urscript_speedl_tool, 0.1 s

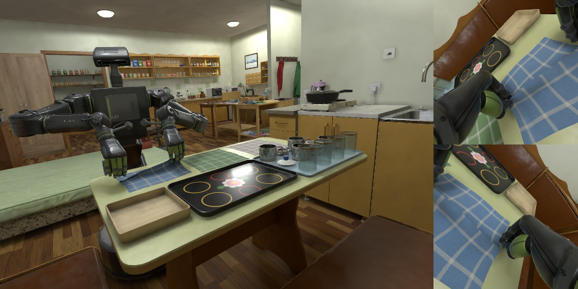R -386 286 825, 0 100 -1, 66 -1 -75, 0, tips 14 45 121, 22 50 125, 3 46 123, -12 50 122, -28 53 109. L -212 286 945, 0 100 0, -43 0 90, 0, tips 16 -32 123, 21 -46 124, 4 -46 125, -12 -47 122, -28 -49 109. Base. Camera 328, -2 23 97, 100 7 0

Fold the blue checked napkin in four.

speedl(in_tool([0.006, -0.003, -0.010, 0.00, 0.00, 0.00]), a=5) # right
rq_move(255) # right
set_thumb([-0.010, -0.079, 0.029]) # right
set_index([0.007, 0.053, 0.021]) # right
set_middle([-0.005, 0.023, 0.012]) # right
set_ring([0.000, 0.000, 0.000]) # right
set_little([0.000, 0.000, 0.000]) # right
speedl(in_tool([0.000, 0.000, 0.000, 0.00, 0.00, 0.00]), a=5) # left
rq_move(255) # left
set_thumb([0.000, 0.000, 0.000]) # left
set_index([0.000, 0.000, 0.000]) # left
set_middle([0.000, 0.000, 0.000]) # left
set_ring([0.000, 0.000, 0.000]) # left
set_little([0.000, 0.000, 0.000]) # left
set_base([0.000, 0.000, 0.00])
